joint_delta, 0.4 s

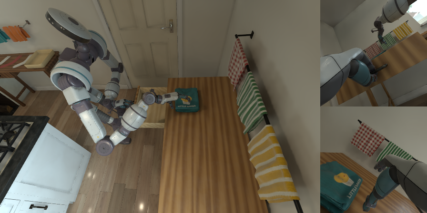R joints 53 40 -30 121 10 -60 40, 773 -181 948, 52 6 -85, 84 12 52, 119, tips 21 -14 152, 30 130 153, 6 130 154. L joints 29 31 -93 115 -94 -93 97, 307 -26 696, 83 0 -55, -55 -1 -83, 0, tips 21 -50 152, 30 -67 156, 6 -63 152. Torso joints 435. Base. Camera 783 -878 1886, -14 58 -81, 99 7 -12

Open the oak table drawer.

Rt500500500i500500500m500501500 L500500500500500500499513t500509501i500491499m500489502 B500500500
